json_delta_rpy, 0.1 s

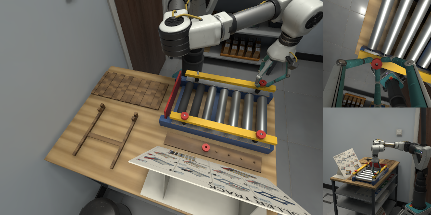R 549 -197 114, -1 0 -100, -94 -34 0, 26, tips 0 -21 199, 16 9 200, -16 11 200. Base. Camera 669 -819 683, -47 33 -82, 65 75 -7

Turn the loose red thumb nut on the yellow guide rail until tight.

{"arm": {"position": {"x": 0.2, "y": 0.4, "z": 0.7}, "rotation": {"roll": 0.1, "pitch": 0.0, "yaw": -12.5}, "grip": 0.06, "middle": {"middle_x": 0.1, "middle_y": -0.9, "middle_z": -0.5}}}
